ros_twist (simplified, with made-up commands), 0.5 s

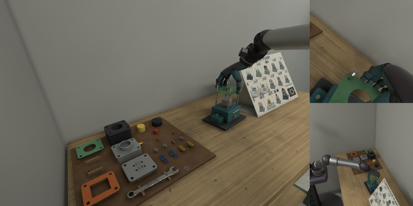R 614 -332 163, -4 8 -100, 99 13 -3, 80, tips 15 0 124, 22 95 125, 4 94 125, -13 95 122, -27 91 108. Base. Camera 177 278 417, 82 -41 -40, -48 -87 -9

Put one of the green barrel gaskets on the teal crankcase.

twist: {linear: {x: -0.001, y: -0.002, z: -0.008}, angular: {x: 0.00, y: 0.00, z: 0.00}}
gripper: {position: 0.065}
thumb: {thumb_x: 0.000, thumb_y: -0.003, thumb_z: 0.000}
index: {index_x: -0.002, index_y: 0.001, index_z: 0.001}
middle: {middle_x: 0.000, middle_y: 0.000, middle_z: 0.000}
ring: {ring_x: 0.000, ring_y: 0.000, ring_z: 0.000}
little: {little_x: 0.000, little_y: 0.000, little_z: 0.000}
cmd_vel: {linear: {x: 0.000, y: 0.000}, angular: {z: 0.000}}
